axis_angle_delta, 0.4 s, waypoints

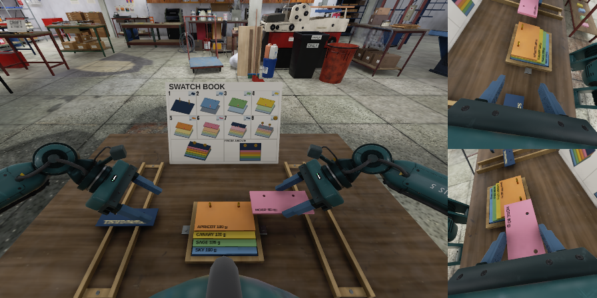R 384 -159 81, -1 72 -70, 100 0 -1, 67. L 365 182 93, -1 -70 -71, -100 1 1, 70. Base. Head 0 39. Camera 115 0 477, 77 0 -64, 0 -100 0

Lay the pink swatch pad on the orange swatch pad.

right position: -0.6 9.7 0.2; rotation: 0.13 -0.99 -0.01 0.6; gripper: 5.6
left position: 0.0 8.1 -2.1; rotation: -0.94 0.27 -0.22 1.5
base: 0.0 0.0 0.0
